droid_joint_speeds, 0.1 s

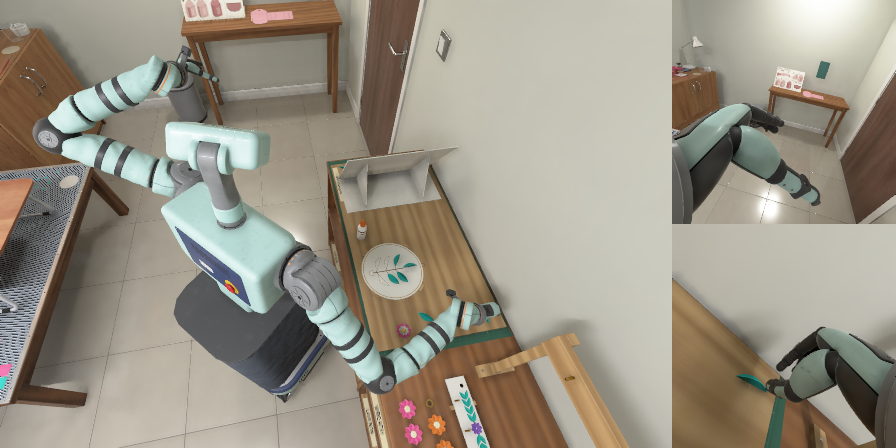R joints -11 48 26 94 36 -55 52, 382 -667 66, 25 -20 -95, 68 -66 32, 7, tips 13 26 104, 13 53 105, 6 37 62. L joints 76 143 -26 136 -111 86 -73, 329 386 540, 80 -17 -57, -21 -98 0, 81, tips 13 10 103, 18 -89 104, 3 -89 105. Torso joints 266. Base. Camera -171 -441 1065, 45 31 -83, 59 -81 1

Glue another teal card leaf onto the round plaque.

[0.05, 0.02, -0.21, -0.41, -0.03, 0.70, -0.42, 0.91, 0.000, 0.000, 0.000, 0.000, 0.000, 0.000, 0.000, 0.000, 0.000, -0.01, -0.01, 0.02, 0.00, 0.00, 0.01, 0.00, 0.00, 0.000, 0.000, 0.000, 0.000, 0.000, 0.000, 0.000, 0.000, 0.000, 0.000, 0.000, 0.000, 0.00]
